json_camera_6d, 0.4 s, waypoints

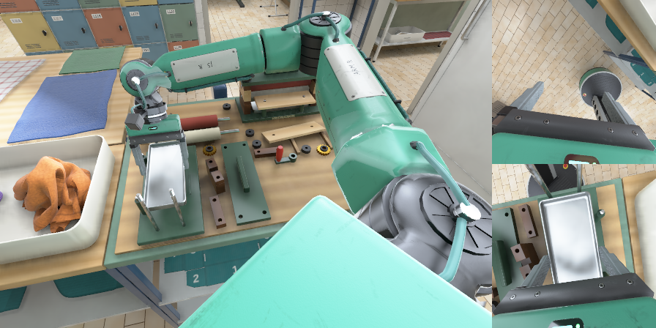R -200 6 593, 6 88 46, -98 14 -14, 91. L -596 243 97, 0 68 73, 72 -51 47, 110. Base. Head -44 47. Camera 539, 0 -68 -73
{"right": {"position": [-0.200, 0.006, 0.593], "rotation": [0.194, 0.444, -0.875, -0.979, 0.143, -0.145], "gripper": 0.091}, "left": {"position": [-0.596, 0.243, 0.097], "rotation": [-0.690, -0.532, 0.490, 0.724, -0.507, 0.469], "gripper": 0.110}, "base": [0.000, 0.000, 0.000], "head": [-0.761, 0.823]}

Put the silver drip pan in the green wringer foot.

{"right": {"position": [-0.200, 0.030, 0.619], "rotation": [0.186, 0.447, -0.875, -0.981, 0.136, -0.140], "gripper": 0.081}, "left": {"position": [-0.596, 0.243, 0.098], "rotation": [-0.690, -0.533, 0.490, 0.724, -0.506, 0.469], "gripper": 0.110}, "base": [0.000, 0.000, 0.000], "head": [-0.760, 0.823]}
